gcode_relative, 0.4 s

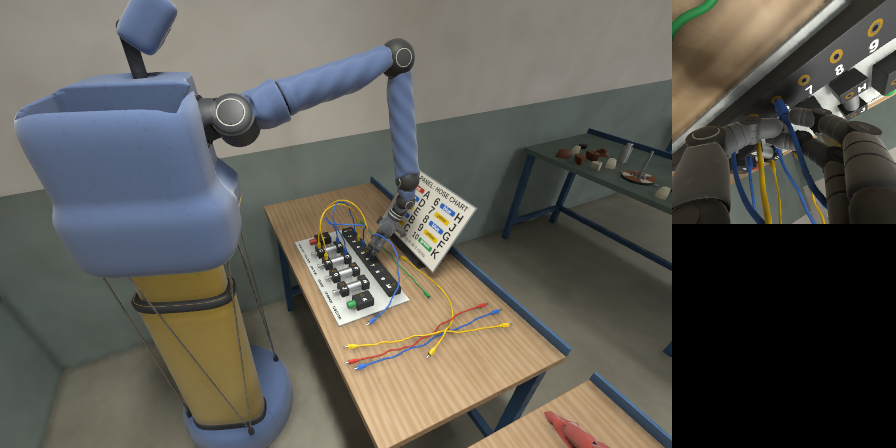R 115 -692 931, -11 53 -84, -90 31 32, 0, tips 0 -14 159, 15 14 161, -15 -3 156. Base. Camera -990 -474 1847, 82 -6 -57, -8 -100 -2

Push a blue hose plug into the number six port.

G91 G1 X4.0 Y0.2 Z-9.1
M100 (index) 0.0 -1.5 -0.5
M100 (middle) 0.0 -1.3 -0.7
